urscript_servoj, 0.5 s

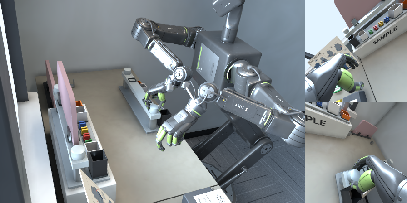R joints 103 -1 -107 118 81 -104 159, 333 6 131, 0 0 -100, 74 -67 0, 32, tips 15 22 124, 26 68 125, 7 71 125, -10 43 56, -22 42 51. L joints 79 87 -67 128 69 -76 50, 412 362 223, 0 1 -100, -99 -13 0, 51, tips 15 -14 124, 24 -80 125, 6 -80 125, -10 -41 66, -21 -39 60. Torso joints 357. Base. Camera 793 1056 879, -33 -78 -53, -94 33 10
servoj([1.7932, -0.0232, -1.8609, 2.0567, 1.4076, -1.8080, 2.7823]) # right
rq_move(170) # right
set_thumb([0.015, 0.022, 0.124]) # right
set_index([0.026, 0.068, 0.125]) # right
set_middle([0.007, 0.071, 0.125]) # right
set_ring([-0.010, 0.043, 0.056]) # right
set_little([-0.022, 0.042, 0.051]) # right
servoj([1.3764, 1.5146, -1.1608, 2.2278, 1.2029, -1.3242, 0.8642]) # left
rq_move(120) # left
set_thumb([0.015, -0.014, 0.124]) # left
set_index([0.024, -0.080, 0.125]) # left
set_middle([0.006, -0.080, 0.125]) # left
set_ring([-0.010, -0.041, 0.066]) # left
set_little([-0.021, -0.039, 0.060]) # left
set_torso([0.357])
set_base([0.000, 0.000, 0.0000])

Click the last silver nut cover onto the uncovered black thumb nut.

servoj([1.8210, -0.0256, -1.8660, 2.0607, 1.4274, -1.7882, 2.7820]) # right
rq_move(210) # right
set_thumb([0.017, 0.049, 0.116]) # right
set_index([0.023, 0.055, 0.121]) # right
set_middle([0.006, 0.058, 0.120]) # right
set_ring([-0.011, 0.042, 0.056]) # right
servoj([1.3775, 1.5153, -1.1597, 2.2296, 1.2041, -1.3256, 0.8646]) # left
rq_move(119) # left
set_thumb([0.015, -0.013, 0.124]) # left
set_ring([-0.010, -0.041, 0.065]) # left
set_little([-0.021, -0.039, 0.059]) # left
